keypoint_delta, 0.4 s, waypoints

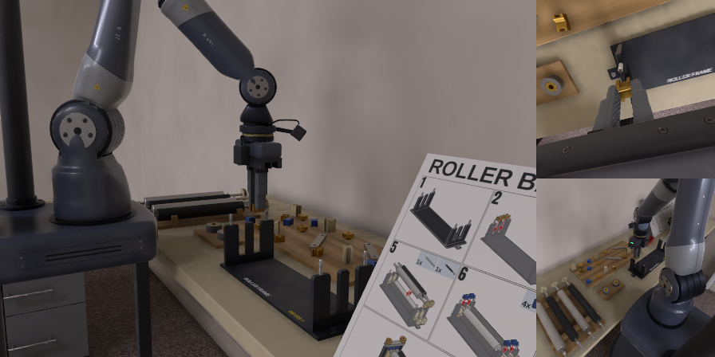R -21 209 937, -1 100 0, 49 0 -87, 16. Base. Camera 337, 0 17 99, 100 0 0

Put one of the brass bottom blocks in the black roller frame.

R500506499503499492495499507 B500500500
